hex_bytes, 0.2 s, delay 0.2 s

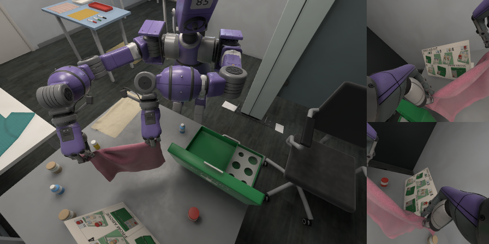R -330 545 269, 0 100 0, 30 0 -95, 2, tips 13 32 125, 26 48 125, 5 50 126, -10 43 56. L -114 545 327, 0 100 0, -15 0 99, 1, tips 14 -35 125, 23 -50 125, 6 -52 125, -10 -43 56. Base. Camera 1648, 1 79 61, 100 -1 0

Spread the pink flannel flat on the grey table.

800800800800800800FFF800800800800800800800800800800800800800800800800800800FFF8008008008008008008008008008008008007DD940674
